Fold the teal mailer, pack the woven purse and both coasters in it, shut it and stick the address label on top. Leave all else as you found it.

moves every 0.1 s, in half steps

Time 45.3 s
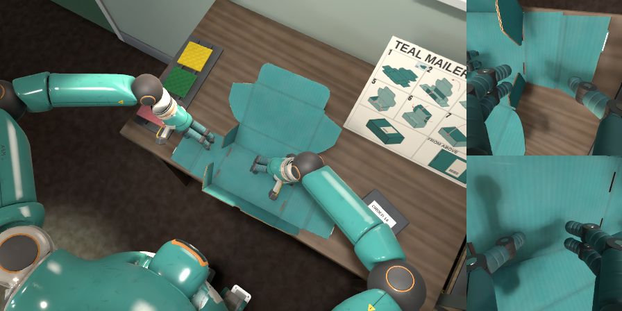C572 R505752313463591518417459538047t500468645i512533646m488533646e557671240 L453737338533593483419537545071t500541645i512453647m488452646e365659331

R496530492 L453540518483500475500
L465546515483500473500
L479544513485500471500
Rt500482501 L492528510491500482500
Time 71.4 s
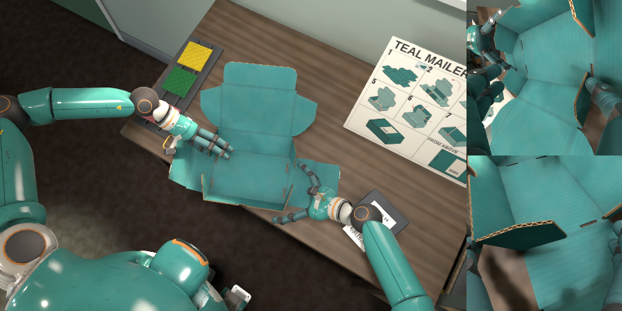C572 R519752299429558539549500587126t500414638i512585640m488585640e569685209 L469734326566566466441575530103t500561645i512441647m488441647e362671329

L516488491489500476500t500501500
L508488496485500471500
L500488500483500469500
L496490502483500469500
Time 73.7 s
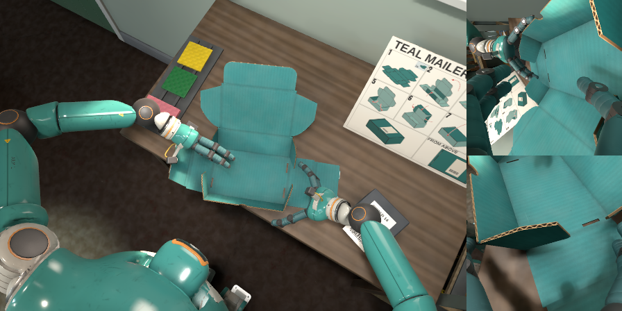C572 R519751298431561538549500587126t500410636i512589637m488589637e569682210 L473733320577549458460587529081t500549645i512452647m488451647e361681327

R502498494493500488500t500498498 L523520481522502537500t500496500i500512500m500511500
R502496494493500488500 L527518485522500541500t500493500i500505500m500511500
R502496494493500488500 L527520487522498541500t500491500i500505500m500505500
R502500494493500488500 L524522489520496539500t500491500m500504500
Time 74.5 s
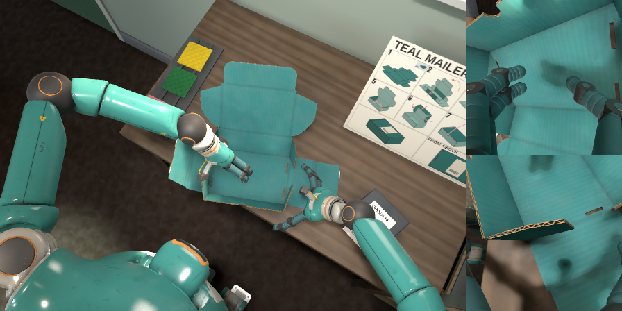C572 R520753296442574533550500587126t500406632i512593634m488593634e570673213 L483746315536591480423541548047t500535645i512470646m488471647e396661335

R498522500 L506542500502500510500t500499500i500497500m500496500
R500518500 L502532500
R500512500 L500518500
R500506500 L500510500t500503501
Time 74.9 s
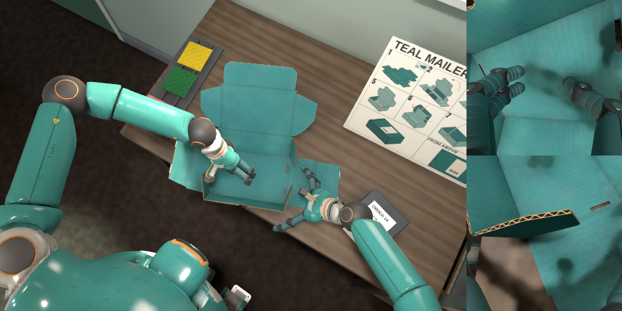C572 R520756296442574533549500587126t500406632i512593634m488593634e570676213 L484752315532593481421537549046t500531644i512468646m488468647e400664335

R500504500498500500500 Lt500504501
Lt500505502
Rm500499501 Lt500506502
Lt500507502
hold
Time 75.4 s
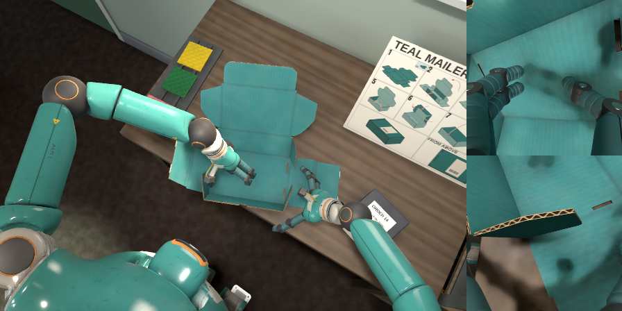C572 R520757295442575533549500587126t500406632i512593634m488594634e570676214 L484752315531593481421536549047t500531645i512467646m488467647e400664335

R502504502m500498501 L500508500t500508502
Lt500509502
R500506500 L500508502
R498506498m500498501 L498508504t500509502
R496506496 L496508508t500510502
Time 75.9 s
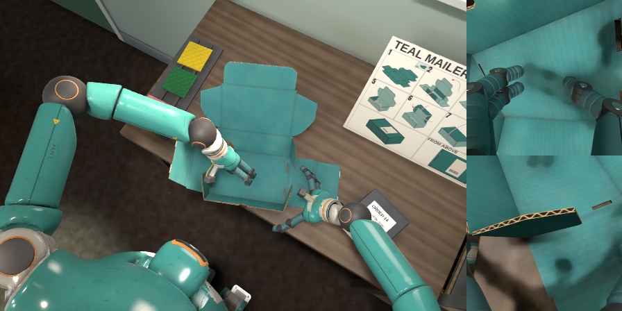C572 R520757295443575534549499587126t500406632i512593634m488594633e570676213 L484752315531593481421536549047t500531645i512467646m488467647e400664335

R494504494 L493508514
R490504490m500497502 L491508520t500511502
R485504487e502492502 L489508522t500512502
R483502487m500496502 L487508525t500513502
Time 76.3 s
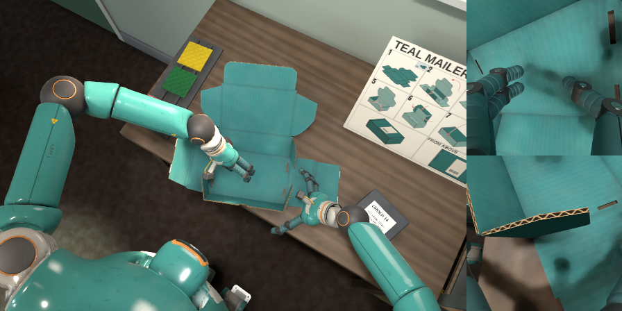C572 R518757294443575534550499587126t500406632i512593634m488595633e570675213 L483752318531593481421537549047t500531645i512467646m488467647e398664335

R481502487m500495503 L485508527t500513502
R479502487 L485508527t500514502
R479504487m500495503 L487510525
R479504487 L487510525t500514501e490500500
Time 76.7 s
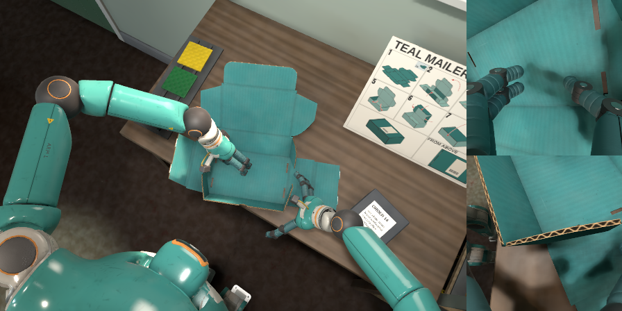C572 R515757291443575534550499587126t500406632i512593634m488595633e570673213 L481752322532593481421537549048t500532646i512467646m488467647e396664335

R478502489m500494503 L487510525
R478502489 L487510525t500515501
R480504491m500494503 L487510519
R484504493 L489510518
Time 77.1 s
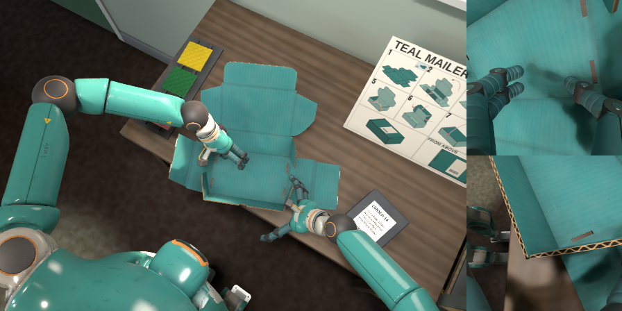C572 R511757289443575534550498587126t500406632i512593634m488593634e571672213 L479752327532593481421537549050t500534646i512467646m488467647e394664335

R488498494 L491512514
R492490496 L494514508
R500478500 L496516504
R510468506498500500500t500499499i500501499m500501500 L496520502
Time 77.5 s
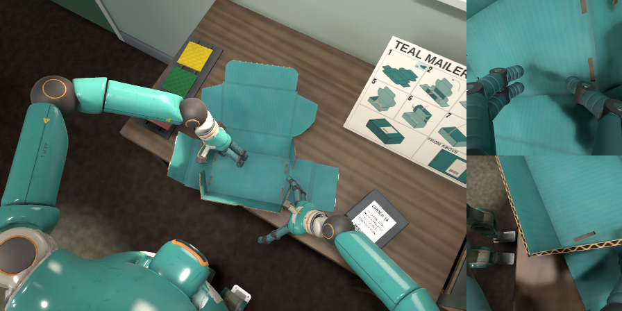C572 R510755288443575533550500587126t500406632i512593634m488589636e571670213 L478752328531593481421536549051t500535645i512467646m488467647e394664335

R521466513494500494500t500492493i500509494m500512493 L496524500t500511501
R535470519493502488500m500513493 L496526500t500510501
R545476526491502486500
R549478530489502484500e493460528
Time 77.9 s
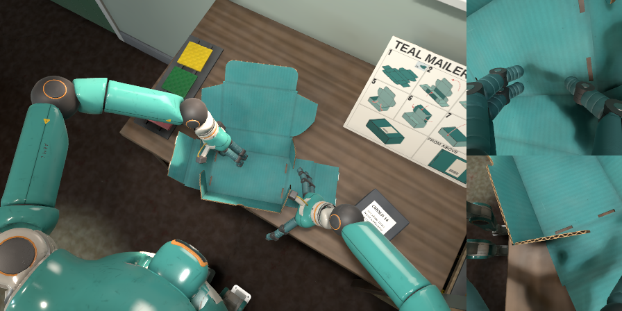C572 R517748291449581530551500586126t500399626i512600630m488602629e571663215 L478752329531594482420535549049t500533644i512467646m488467647e394664335

R549476530489502482500m500501499 Lt500511502
R549476530489502482500
R535484519493502488500
R516492511
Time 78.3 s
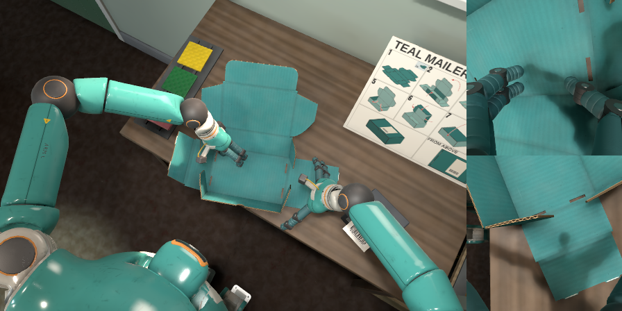C572 R526744297460588524552500585126t500398626i512600630m488602628e569656220 L478752329530594482420535549049t500533644i512467646m488467647e394664335

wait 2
Lt500511503
hold
R502502504
hold
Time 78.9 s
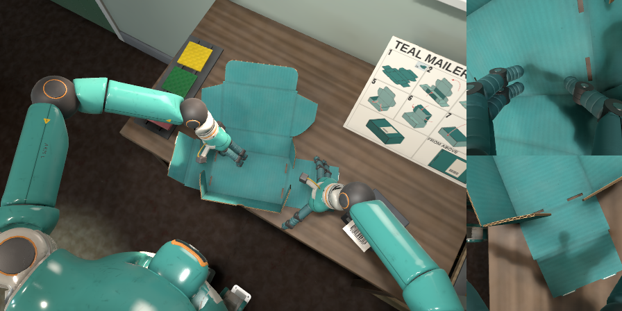C572 R527743297460588524552500585126t500398626i512600630m488603628e569656220 L478752329530594482420535549048t500533645i512467646m488467647e394664335

R502500504 Lt500512503
hold
hold
R502502502
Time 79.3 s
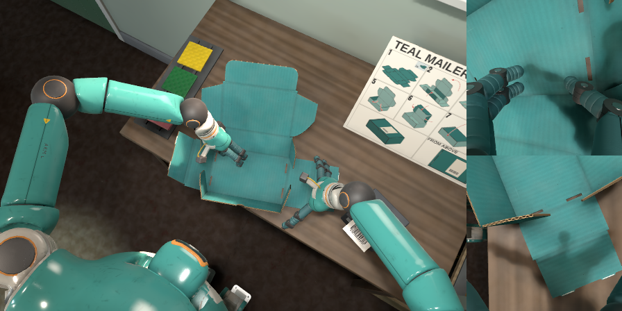C572 R527743297460588524552500585126t500398626i512600630m488603628e569656220 L478752329530594482420535549049t500533645i512467646m488467647e394664335

R506506504
R517522513498492500500 L500518498
R531538519498484500500 L502512496
R535546521500480500500 L504506498
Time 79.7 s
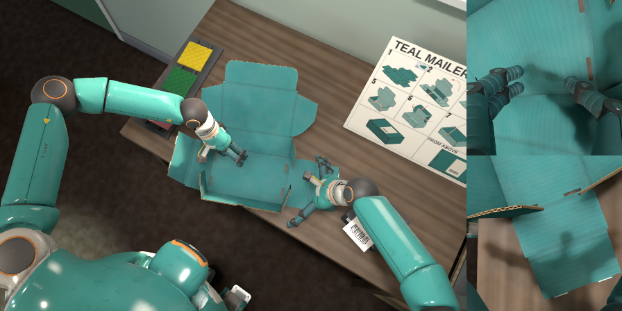C572 R530748299459589521547501588126t500398626i512600630m488603628e568661223 L478752329530594482420535549050t500534646i512467646m488467647e394664335

R533542519500482500500 L506502498498500498500
R523538513500488498500 L514502503502500500500t500508501
R514534505500492498500 L520504507504500504500
R506528498500496500500 L524506507504500506500t500503500
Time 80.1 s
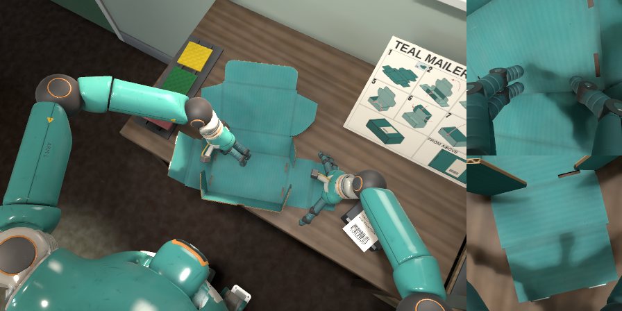C572 R535755302457589517538500593126t500398626i512600630m488603628e566669226 L480751329529594483420533549056t500540647i512467646m488467647e398663335

R502526494e498508502 L524508507504500508500t500500499
R498518494 L520506507504502506500t500498499
R498510496 L514504505t500496499
L506502500500500500500t500495499
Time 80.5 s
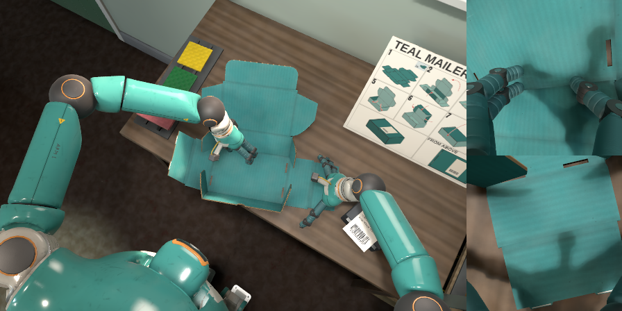C572 R536759301457588517537500593126t500398626i512600630m488603628e566670226 L485752331524596486418527551056t500540646i512467646m488467647e404663335

Lt500495499
Lt500496500
hold
hold
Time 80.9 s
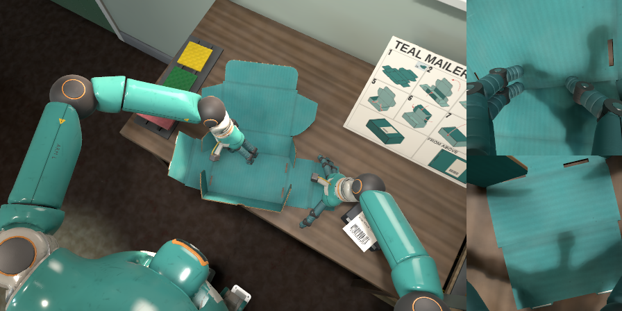C572 R536759301457589517537500593126t500398626i512600630m488603628e566670226 L485752331524596486418527550051t500535646i512467646m488467647e404663335

hold
R498504498
R498506496
Rm500499501
Rm500499501
hold
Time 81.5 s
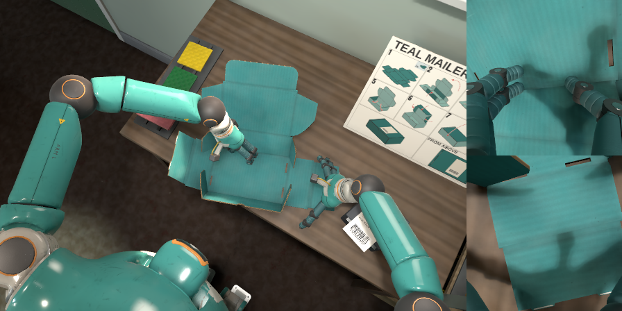C572 R536760301457589517537500593126t500398626i512600630m488604627e566670226 L485752331524596486418527550050t500534646i512467646m488467647e404663335

hold
R498502496m500497502 L496502508
R494504492 L491502514
R494504492 L491502514
R492504490498502502500 L496502510
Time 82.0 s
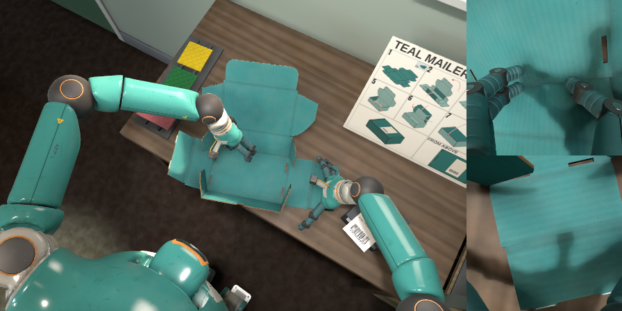C572 R535760300457589518537499593126t500398626i512600630m488602629e566670225 L484752333524596486418528550050t500534646i512467646m488467647e403663335

R491504488498504502500 L498502512
R489504488498504500500 L499502514
R487504485498506502500 L499502516
R485502485498506502500 L501502516
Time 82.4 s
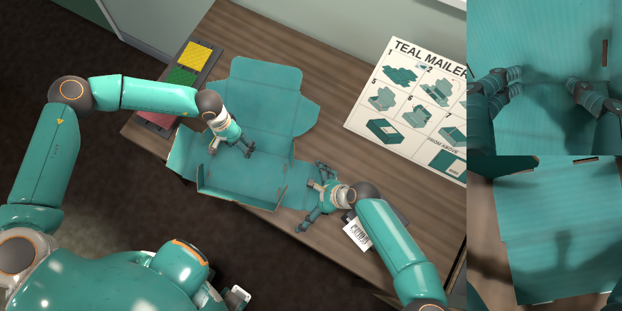C572 R533760297458589519540499592126t500398626i512600630m488602629e567669223 L483752336524596486418527550050t500534646i512467646m488467647e403664335

R483502483498506502500 L501500518
R481504483496506502500 L501500520
R479504483496506502500 L499500520
R477504481498506502500 L499500520
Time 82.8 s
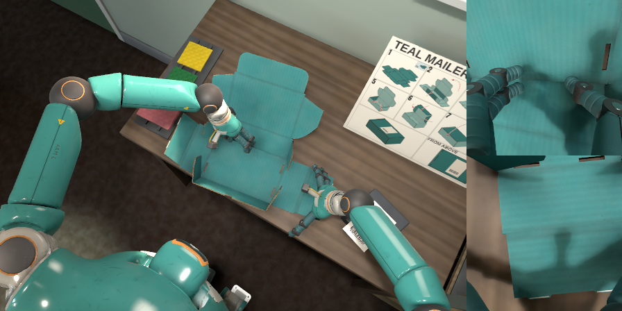C572 R530760295459589521544499590126t500398626i512600630m488602629e568667221 L483752339524596486418527550050t500534646i512467646m488467647e403665335

R477504481498506502500 L501500518
R479502485498506502500 L501500514
R481502487496506502500 L501500514
R482502489m500500501 L500500512
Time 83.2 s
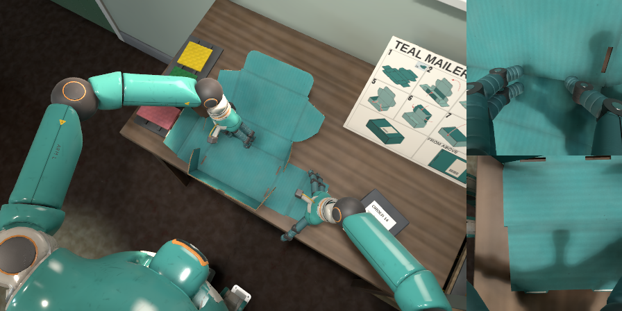C572 R525760291460589523548499588126t500398626i512600630m488602629e569664220 L483752343524596486418527550050t500534646i512467646m488467647e404666335

R486502491498502502500m500500501
R490498496498502502500m500498502e498490504 L498500498
R494484502500502502500 L495496482498500496500
R496472512500502504500m500496503 L489492464496500494500
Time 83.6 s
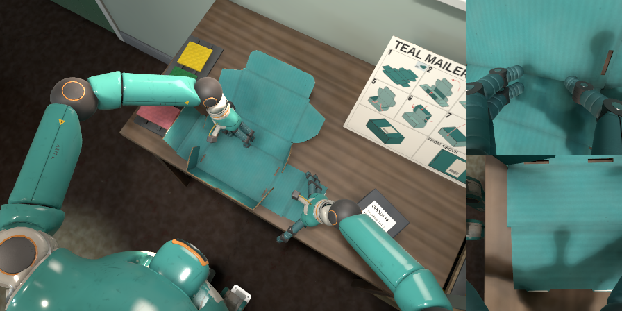C572 R523758290460589523550500587126t500398626i512600630m488602629e569662221 L483752343525596486418529550050t500534646i512467646m488467647e402665335

R499470524502502506500m500499500 L484492449494500492500
R503470534506502508500m500501499 L480492445494500492500
R503474536506504510500 L478502451494500494500
R503478532506504510500 L482510461496500494500
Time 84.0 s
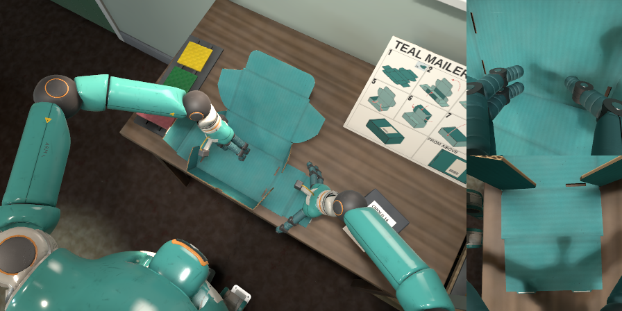C572 R523752297455585527552500586126t500398626i512600630m488602629e569663220 L479750331530594482420535549050t500534646i512467646m488467647e395664335

R501486522504502506500 L489522478
L494528492
R500502502502500502500 L498524496498500500500t500501500
hold
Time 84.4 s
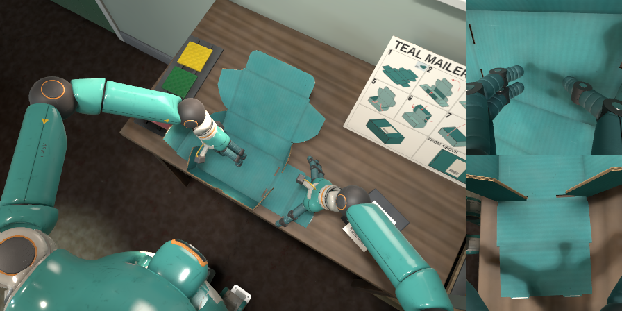C572 R523750299453583529552500585126t500398626i512600630m488602629e569664220 L477753329532593482421536549046t500531644i512467646m488467647e393664335

R502500502500500500500 Lt500505501
Lt500506502
hold
Lt500507503
Lt500508503
R502498504
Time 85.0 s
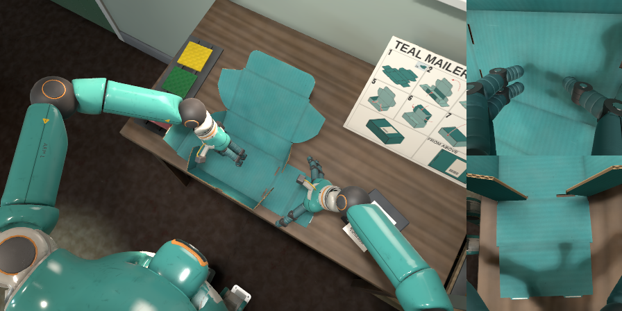C572 R523750299453583529552500585126t500398626i512600630m488602629e569664220 L478753329531593482420536549047t500531644i512467646m488467647e393664335

R504496504 Lt500509503
R504496504
Lt500509503
Lt500510503
Lt500510503
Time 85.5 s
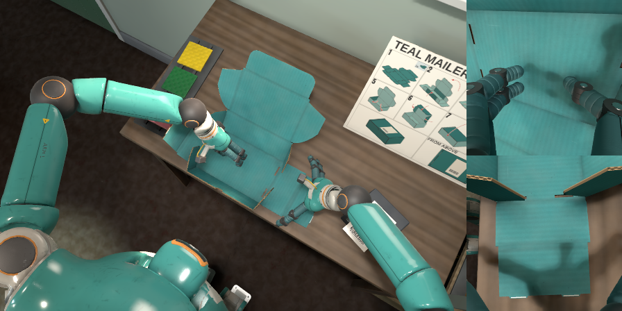C572 R523749300453583529552500585126t500398626i512600630m488602629e569664221 L478752329531593483420536549048t500532645i512467646m488467647e393664335

R500502504502498502500 Lt500510503
R499510514504494508500 L500524496t500511503
R499518524507490512500 L500528496
R499522530509488514500
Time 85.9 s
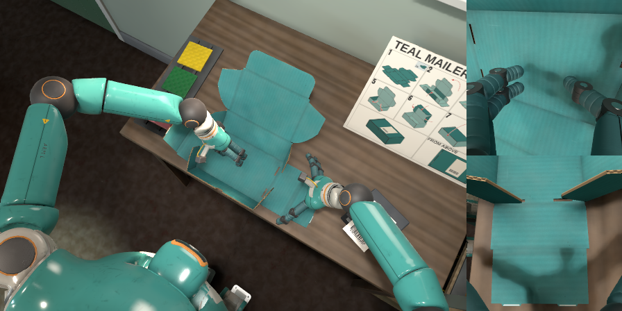C572 R522751302447580529549500587126t500398626i512600630m488602629e568670221 L478752329531594483420535549048t500532645i512467646m488467647e393664335

R497522530509488516500 L500530496t500512502
R491520528507490516500
R485520523507492516500 Lt500513502
R479516521509494516500 Lt500514502
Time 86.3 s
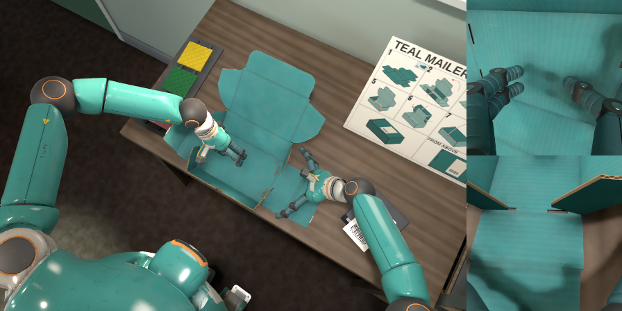C572 R519756308435570529541501591126t500398626i512600630m488602629e564682224 L478752329531594483420535549048t500532645i512467646m488467647e394664335

R477512521507496514500e485532513
R475506521506498510500e487520515
R475502519504500508500e490516512 Lt500514503
R477500515506500508500e490516506
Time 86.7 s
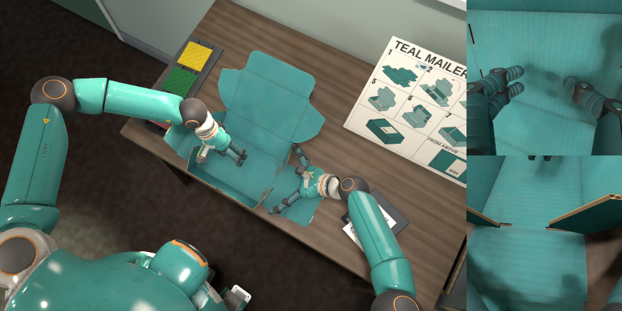C572 R514757311428563530539500592126t500398626i512600630m488602629e561688227 L478752329531594483420535549048t500532645i512467646m488467647e394664335

R478500511506500510500
R478500499508500508500
R476498489510500508500
R475494483510502506500i500502499
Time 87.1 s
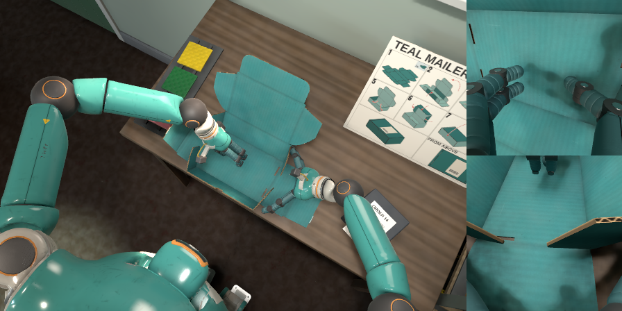C572 R509757312425557534540498592126t500398626i512601629m488602629e561692224 L478752329530594483420535549049t500533645i512467646m488467647e394664335

R477494483508506506500i500502498
R478496491506510506500i500501499
R482498497504512506500 Lt500514502
R482498503504514506500
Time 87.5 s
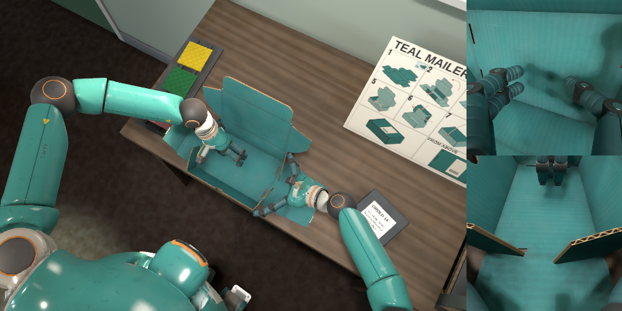C572 R505755309425550543547495588126t500398626i512603628m488602629e562694218 L478752329531594483420535549049t500533645i512467646m488467647e394664335

R486498505504514506500t500505505m500494504
R492498504502508504500t500512510i500500501m500487508
R498498504502502504500t500503503i500496503m500498502
R502496504t500499499i500493505
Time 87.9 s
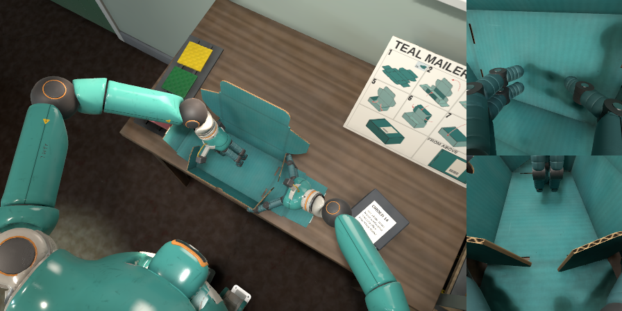C572 R503755310427547549554496584126t500404631i512604627m488594634e563696215 L478752329531594483420535549049t500533645i512467646m488467647e394664335

R504496504500500504500t500502501i500488508m500499500
R506494502500500504500i500493505
R506494502500500504500t500505503i500497502e498512492 Lt500513502
R506496502500500504500
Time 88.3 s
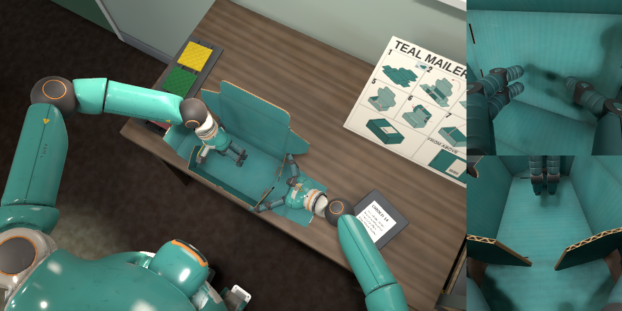C572 R504753310425544549554497584126t500405631i512597632m488593634e562698214 L478752329531594483420535549049t500533645i512467646m488467647e394664335

R506496502500500504500t500503502i500498501
L498528496t500513503
Rt500502502m500499501
Rt500503502i500498501m500498501
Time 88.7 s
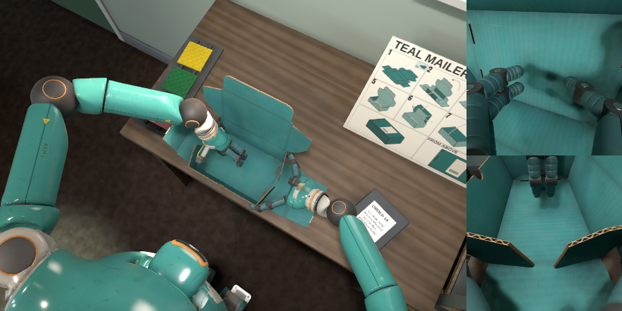C572 R505752310424543550554498584126t500407633i512596633m488593634e562699213 L478752329531594483420535549049t500533645i512467646m488467647e394664335

Rt500504503i500497502m500497502
Rt500505503m500496502
Rt500506504i500495503m500495503
Rt500506504i500494503m500495502
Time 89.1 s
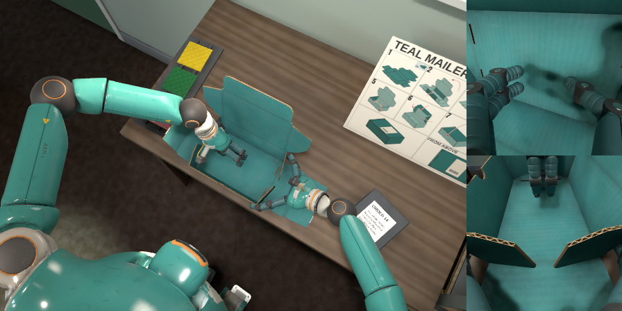C572 R505752310424543549554498584126t500410634i512594633m488589637e562699214 L478752329531594483420535549049t500533645i512467646m488467647e394664335

Rt500506504i500494504m500496502
Rt500507504i500494503m500496502
Rt500508504i500493503m500496502
Rt500508504i500493504m500495502
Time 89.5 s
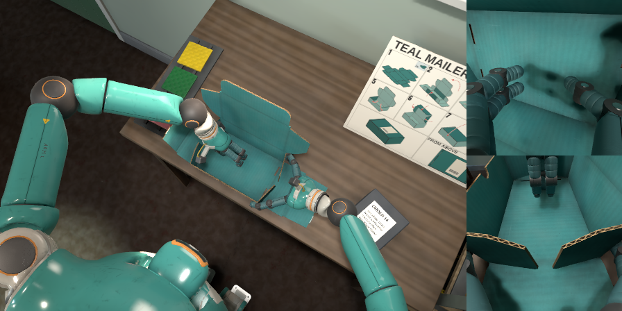C572 R505752310424543549554498584126t500413637i512591635m488585639e562699213 L478752329531594483420535549049t500533645i512467646m488467647e394664335

Rt500507504m500494503
Ri500495503m500494503 Lt500512502
Rt500506504i500494504m500493504
Rt500507504i500494504m500491504
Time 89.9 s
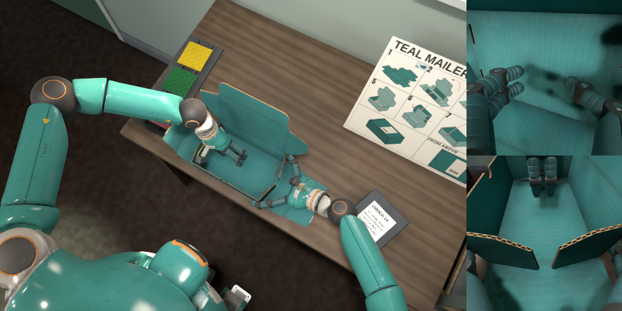C572 R505752310424543549554498584126t500416639i512588637m488582640e562699213 L478752329531594483420535549049t500533645i512467646m488467647e394664335

Rt500508504m500490504
Rt500504503i500497502m500492504 Lt500512503
Rt500500501i500501500m500495503
Rt500498499i500502498m500499501
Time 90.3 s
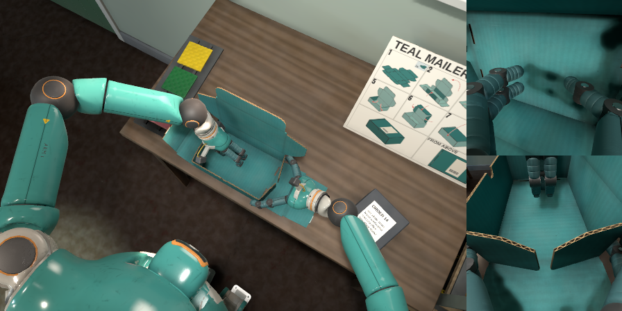C572 R505752310424543550554498584126t500416639i512586639m488580641e562699213 L478752329531594483420535549048t500533645i512467646m488467647e394664335

Rt500502501i500501500m500494503
R498502504498498502500t500510504i500495502m500488505 L498530496
R502500504t500515506i500492504m500483506
R502498504498500502500i500492504m500483506
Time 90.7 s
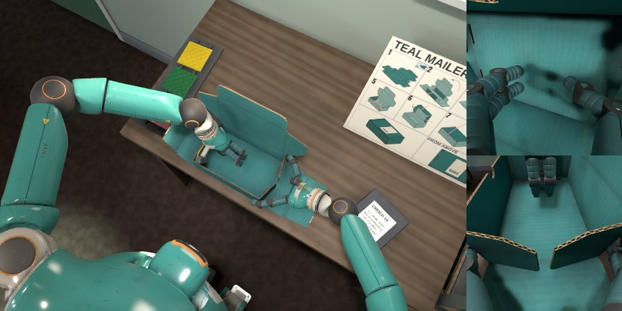C572 R505752310424543549554499584126t500419640i512584639m488579642e562699214 L478752329531594483420535549048t500532645i512467646m488467647e393664335

R502498504t500512505i500493503m500482506
Rt500516507i500492505m500477508
R502498504m500476508
R502498504t500517507m500475508
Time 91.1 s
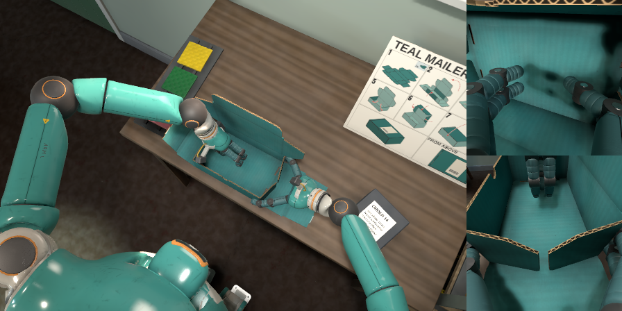C572 R506752310424543549554498584126t500419641i512579642m488577644e562698213 L478752329531594483420535549048t500532645i512467646m488467647e393664335

R502498504m500474508
Rt500516507i500496502m500475508 Lt500513502
Rt500515506i500498501m500477507
R502500504t500516506i500497501
Rt500518507m500474507
R502502504496500502500
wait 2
